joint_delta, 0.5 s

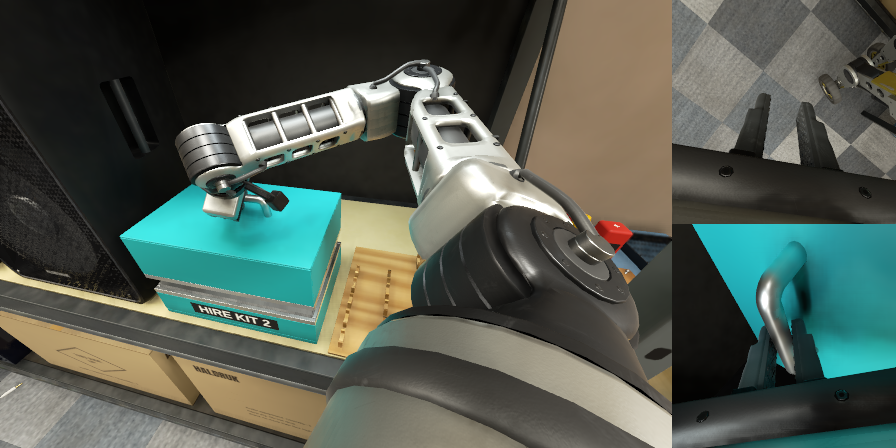R joints 113 62 -114 122 -128 92 34, 479 -348 1080, 54 -49 -69, -23 70 -68, 16. L joints 92 115 -81 127 -77 86 -31, 263 420 1051, 19 -18 -97, -69 -73 0, 26. Torso joints 454. Base. Head -58 37. Camera 86 -75 1342, 42 -68 -60, -85 -53 0

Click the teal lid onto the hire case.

R458496485500460481531484 L500501499500500499499500 B500500500 E501500
